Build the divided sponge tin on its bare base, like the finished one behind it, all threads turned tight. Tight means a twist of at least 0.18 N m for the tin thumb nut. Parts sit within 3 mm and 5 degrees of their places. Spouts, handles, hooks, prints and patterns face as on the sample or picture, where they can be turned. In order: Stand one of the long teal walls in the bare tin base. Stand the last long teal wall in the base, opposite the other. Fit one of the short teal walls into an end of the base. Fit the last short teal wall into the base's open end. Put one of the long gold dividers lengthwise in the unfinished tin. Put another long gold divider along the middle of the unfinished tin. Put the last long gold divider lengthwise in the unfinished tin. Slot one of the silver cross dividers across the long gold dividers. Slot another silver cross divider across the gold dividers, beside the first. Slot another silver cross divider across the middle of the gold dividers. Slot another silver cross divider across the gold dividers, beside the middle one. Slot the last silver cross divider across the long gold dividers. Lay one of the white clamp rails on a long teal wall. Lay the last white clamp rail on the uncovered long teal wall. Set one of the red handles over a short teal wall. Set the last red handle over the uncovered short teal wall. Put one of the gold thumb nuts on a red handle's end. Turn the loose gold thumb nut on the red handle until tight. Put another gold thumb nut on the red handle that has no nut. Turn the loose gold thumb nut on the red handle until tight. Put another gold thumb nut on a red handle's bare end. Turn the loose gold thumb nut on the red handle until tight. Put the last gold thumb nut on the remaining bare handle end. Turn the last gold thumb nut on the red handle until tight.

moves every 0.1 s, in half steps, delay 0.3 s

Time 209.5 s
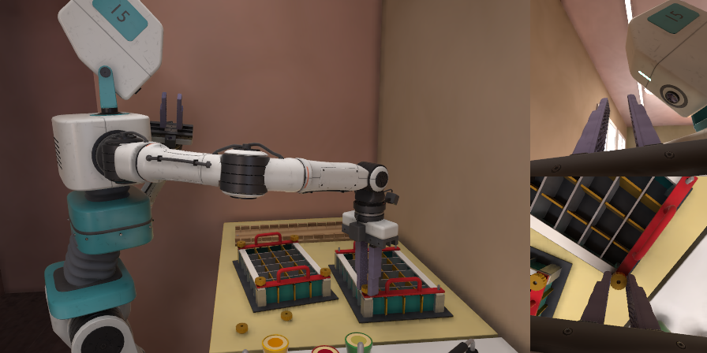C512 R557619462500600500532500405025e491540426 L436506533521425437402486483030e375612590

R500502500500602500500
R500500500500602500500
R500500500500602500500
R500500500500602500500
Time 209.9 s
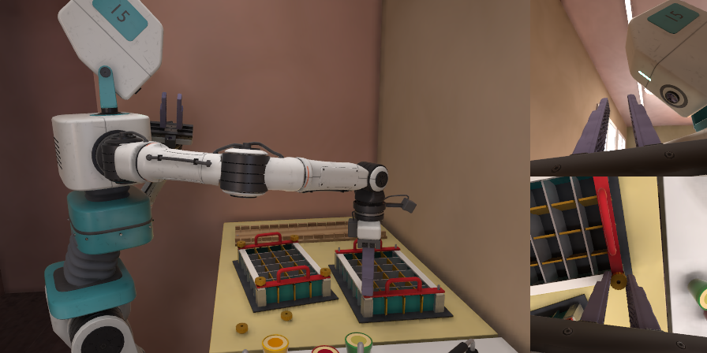C512 R557619462500600500458500409025e492539427 L436506533521425437402486483030e374612590

R500500500500602500500
R500500500500602500500
R500500498500602500500
R500500498500602500500
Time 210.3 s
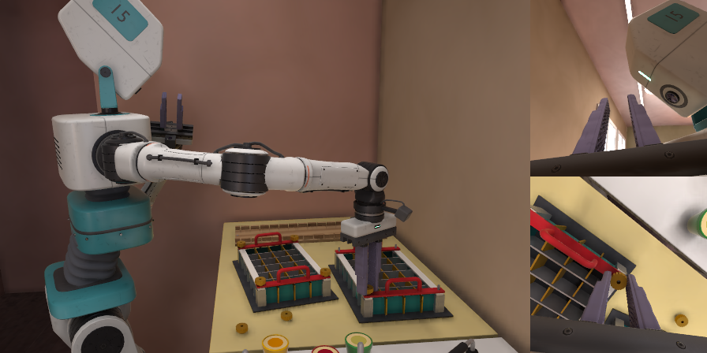C512 R557619462500600500407500464025e492540427 L437506533521425437402486483030e374612590

R500500498500602500500e498494498
R500500500500594500510
R500500500500556500500
R500500500500510498500
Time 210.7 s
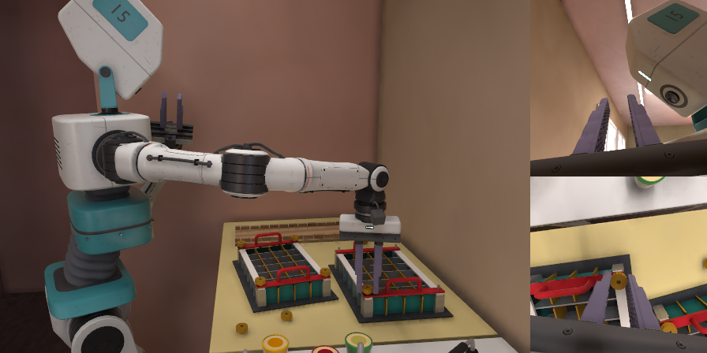C512 R557619462500600500408500539025e492540427 L437506533521425437402486483030e374612590

R500500498500456500500
R500500500500414500500
R500500502500398500500
R500500500500396500500
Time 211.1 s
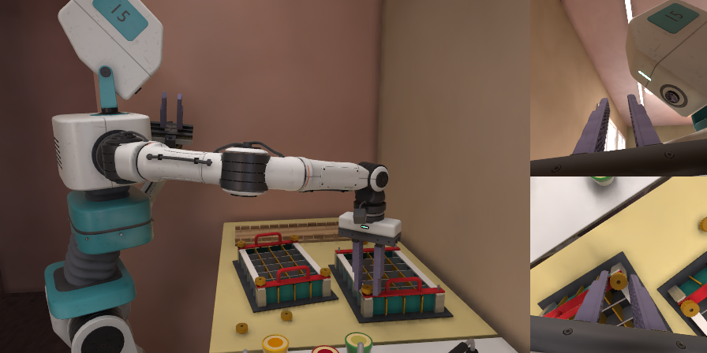C512 R557619461500600500413500548035e492540427 L436506533521426437402486483030e374612590

R500500500500396500500
R500500500500394500500
R500500500500394500500e502496500
R500500500500396500500
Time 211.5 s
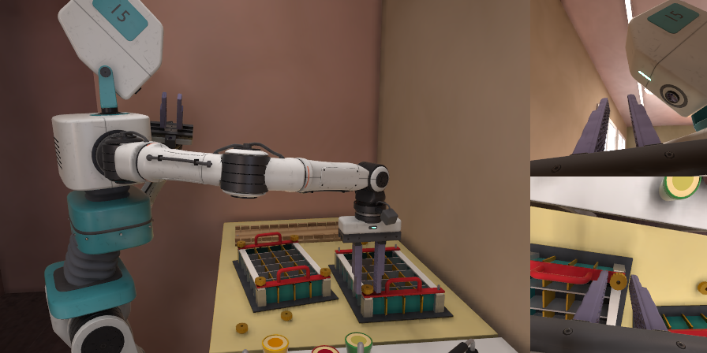C512 R557619461500600500404500473035e492540427 L437506533521425437402486483030e374612590

R502500502500396500500
R500500500500396500500
R500500500502396500500
R500500500502394500500
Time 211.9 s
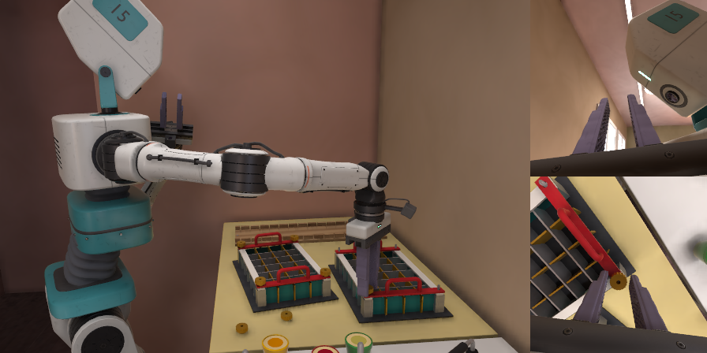C512 R557619462500600500452500413035e492540427 L436506533521426437402486483030e374612590

R500502500500394500500
R500500500500396500500e500494500
R500500500500396500500
R500500500500396500500
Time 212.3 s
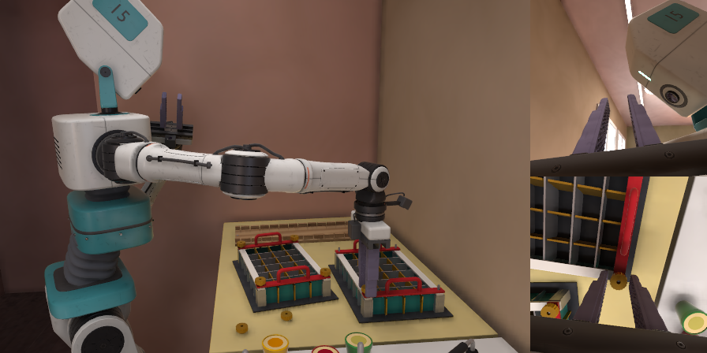C512 R557619461500600500528500404035e492541427 L437506533521426437402486483030e374612590

R500500500500396500500
R500500500500396500500
R500500500500394500500
R500500500500394500500
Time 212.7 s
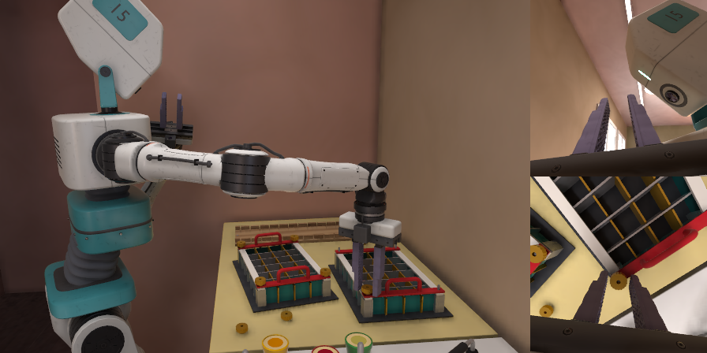C512 R557619462500600500592500461035e492540427 L437506533521426437402486483030e374612590

R500500500500396500500
R500500500500396500500
R500500500500396500500e502494500
R500500500500396502500
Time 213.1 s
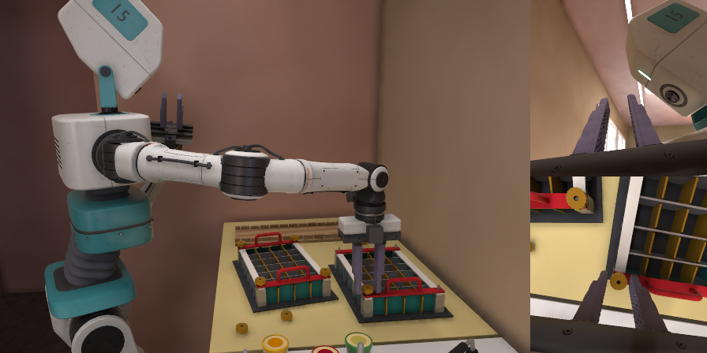C512 R557619462500600500596500529035e492541427 L437506533521425437402486483030e374612590

R500500500500394500500
R500500500500394500500
R500500498500396500500
R500500500500402500483
